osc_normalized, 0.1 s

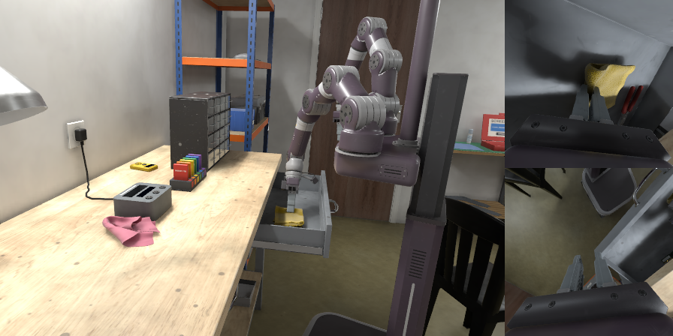R 232 -368 284, -9 4 -100, 39 92 0, 24. L 326 -6 33, -14 44 -89, -28 84 46, 9. Base. Camera -120 1222 562, 44 -86 -27, -88 -46 4

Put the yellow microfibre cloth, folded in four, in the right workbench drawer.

[0.000, 0.000, 0.000, 0.000, 0.000, 0.000, 0.49, 0.010, -0.028, -0.005, 0.000, 0.000, 0.000, 0.89, 0.000, 0.000, 0.000]
